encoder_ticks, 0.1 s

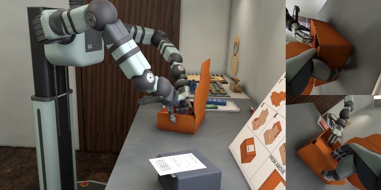R joints 105 24 13 83 -41 -23 -89, 527 -106 64, 16 30 -94, 7 95 32, 47, tips 13 10 104, 17 70 105, 3 70 105, -11 70 102. L joints 79 42 73 95 20 5 -142, 538 95 20, 49 1 -87, -4 100 -1, 3, tips 11 -31 102, 19 -46 103, 4 -48 103, -10 -50 101. Torso joints 724. Base. Camera 736 -1059 390, -33 91 -25, 94 34 1
3239,2315,2196,2987,1581,1784,1032,47,13,10,104,17,70,105,3,70,105,-11,70,102,2946,2525,2875,3132,2274,2107,434,3,11,-31,102,19,-46,103,4,-48,103,-10,-50,101,724,0,0,2048

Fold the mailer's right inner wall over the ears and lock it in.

3254,2281,2171,3003,1627,1828,1022,47,12,10,104,18,69,105,3,69,105,-11,69,102,2935,2514,2869,3108,2275,2096,431,1,17,-59,87,17,-33,97,4,-41,101,-10,-46,100,723,0,0,2048
